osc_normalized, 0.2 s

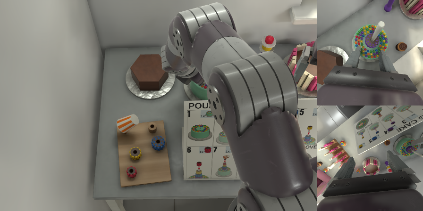R 340 -87 306, 0 0 -100, 55 83 0, 94. L 548 112 115, 25 -44 -86, -87 -49 -1, 54. Base. Camera -1 359 1004, 47 -10 -87, -26 -97 -3

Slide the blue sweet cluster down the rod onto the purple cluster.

[0.000, 0.000, 0.000, 0.000, 0.000, 0.000, -1.00, -0.102, 0.230, -0.017, -0.002, -0.003, -0.042, -0.15, 0.000, 0.000, 0.000]
